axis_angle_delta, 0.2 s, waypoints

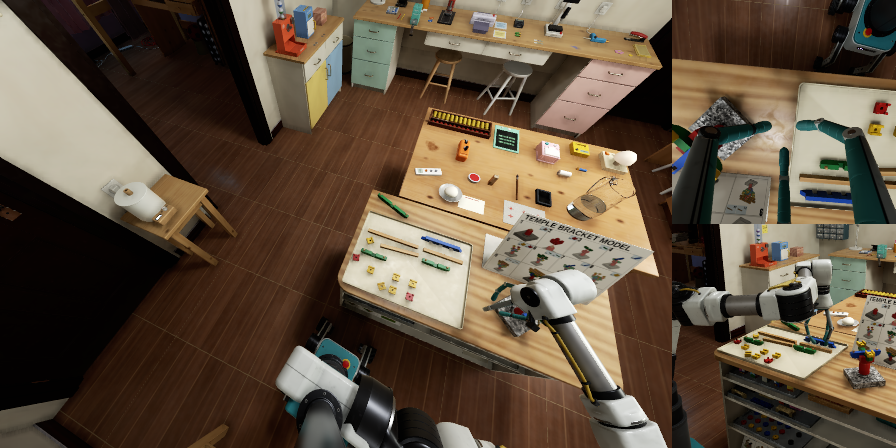R 526 -399 158, 0 -1 -100, 29 96 -1, 43, tips 0 -28 199, 24 14 200, -24 14 199. Base. Camera 137 22 1005, 41 25 -88, 50 -87 -1

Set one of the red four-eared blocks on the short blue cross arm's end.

position: -2.1 7.1 -2.4; rotation: 0.07 0.04 1.00 7.0; gripper: 4.3; thumb: 0.0 0.0 0.0; index: 0.0 0.0 0.0; middle: 0.0 0.0 0.0
base: 0.0 0.0 0.0
